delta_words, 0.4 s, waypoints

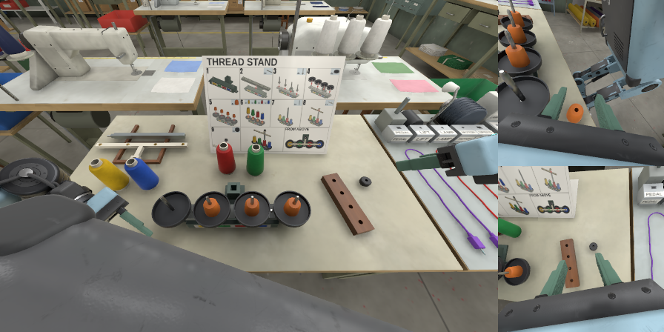R 343 267 210, -14 87 48, 96 0 27, 52. L -236 372 74, 74 52 -43, -50 0 -86, 52. Base. Head 17 53. Camera 1220, 0 80 60, 100 0 0

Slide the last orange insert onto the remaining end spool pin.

R up 1 tipaway 0 L left 1 down 19 near 1 ccw 1 tipright 1 B500500500
